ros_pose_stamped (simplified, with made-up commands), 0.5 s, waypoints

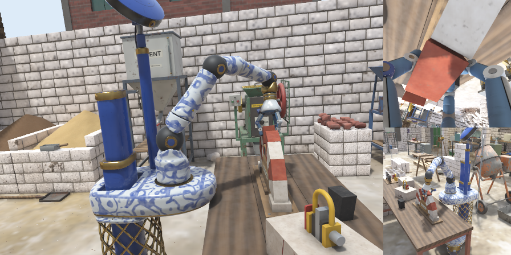R 487 201 241, -1 -34 -94, 100 0 -1, 40, tips 0 -47 147, 13 12 142, -13 12 142. Base. Camera 310 -1025 524, -15 97 -19, 99 14 -8
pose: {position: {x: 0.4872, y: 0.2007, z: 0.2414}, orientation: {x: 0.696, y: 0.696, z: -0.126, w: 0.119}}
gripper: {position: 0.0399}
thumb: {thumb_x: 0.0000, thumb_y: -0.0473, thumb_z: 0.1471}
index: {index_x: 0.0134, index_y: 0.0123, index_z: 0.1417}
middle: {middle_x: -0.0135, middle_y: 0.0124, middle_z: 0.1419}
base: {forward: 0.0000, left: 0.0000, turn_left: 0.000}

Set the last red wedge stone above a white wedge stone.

pose: {position: {x: 0.4873, y: 0.2009, z: 0.2381}, orientation: {x: 0.697, y: 0.696, z: -0.126, w: 0.119}}
gripper: {position: 0.0615}
thumb: {thumb_x: 0.0000, thumb_y: -0.0718, thumb_z: 0.1446}
index: {index_x: 0.0229, index_y: 0.0178, index_z: 0.1392}
middle: {middle_x: -0.0230, middle_y: 0.0179, middle_z: 0.1394}
base: {forward: 0.0000, left: 0.0002, turn_left: 0.000}
